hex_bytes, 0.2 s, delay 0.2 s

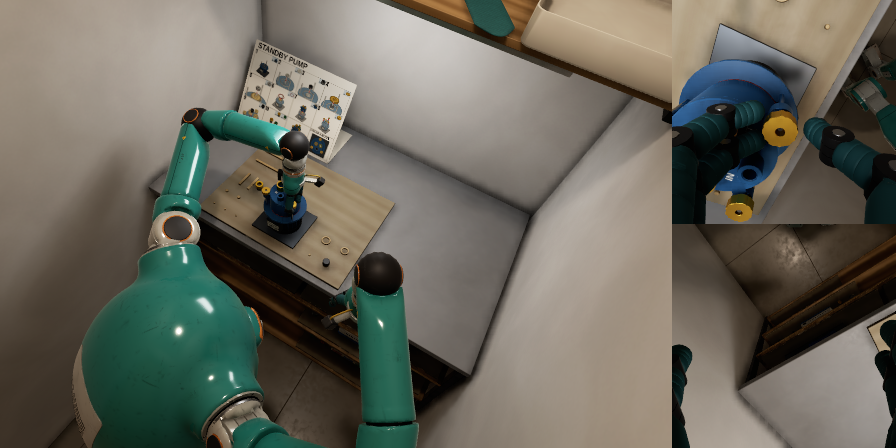R 124 787 295, 0 100 0, -49 0 87, 126, tips 0 -75 146, 12 74 147, -12 74 147. L -23 960 730, 0 100 0, -17 0 -99, 26, tips 0 23 146, 12 -21 146, -12 -20 146. Base. Camera 1145, 9 82 57, 99 -11 0

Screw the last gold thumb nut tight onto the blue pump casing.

8008008008008008000008008008008008008008008008008097FF8077F77FE251CA0800800800800800800800800800800800800
